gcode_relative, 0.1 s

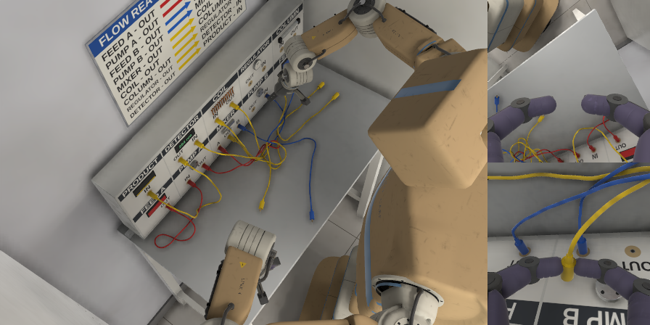R 483 -446 95, 35 -32 -88, 49 86 -11, 7, tips 0 -12 130, 0 11 131. L 334 180 231, 9 -11 -99, 77 64 0, 22, tips 0 20 130, 0 -19 131. Base. Camera 134 492 1390, 25 -44 -86, -93 -35 -9

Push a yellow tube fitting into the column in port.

T1 G91 G1 X-6.4 Y-17.2 Z13.1 A-1.5 B0.9 C2.8 S0.0
T1 M100 (thumb) 0.0 2.1 -2.1
T1 M100 (index) 0.0 -2.0 -3.0
T2 G91 G1 X0.0 Y0.0 Z0.0 A0.0 B0.0 C0.0 S22.1
